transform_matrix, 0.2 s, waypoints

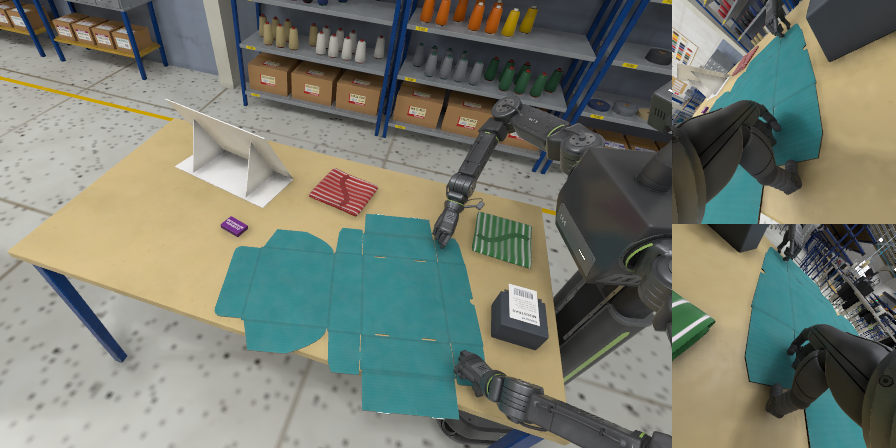R 342 -194 1, 3 7 -100, 40 91 8, 29, tips 12 11 91, 13 68 91, 5 37 63, -8 34 56, -18 33 50. L 354 254 1, 3 -8 -100, -35 93 -8, 29, tips 12 -11 91, 13 -68 91, 5 -36 63, -8 -34 56, -18 -33 50. Base. Camera 732 633 906, -2 -70 -72, -100 -4 7
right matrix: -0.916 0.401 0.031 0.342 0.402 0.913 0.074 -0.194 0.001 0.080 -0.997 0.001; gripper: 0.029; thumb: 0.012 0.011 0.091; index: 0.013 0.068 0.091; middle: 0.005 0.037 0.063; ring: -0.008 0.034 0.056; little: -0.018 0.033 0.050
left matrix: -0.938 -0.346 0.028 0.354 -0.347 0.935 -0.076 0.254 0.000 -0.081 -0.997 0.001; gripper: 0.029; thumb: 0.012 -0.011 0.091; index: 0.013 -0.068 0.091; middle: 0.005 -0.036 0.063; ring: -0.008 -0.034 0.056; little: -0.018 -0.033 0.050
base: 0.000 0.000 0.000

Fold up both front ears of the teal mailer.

right matrix: -0.916 0.400 0.036 0.334 0.402 0.912 0.084 -0.216 0.001 0.092 -0.996 0.000; gripper: 0.014; thumb: 0.018 0.016 0.087
left matrix: -0.935 -0.352 0.028 0.345 -0.353 0.932 -0.082 0.224 0.003 -0.087 -0.996 0.000; gripper: 0.013; thumb: 0.018 -0.017 0.086; index: 0.013 -0.068 0.092; little: -0.018 -0.033 0.051
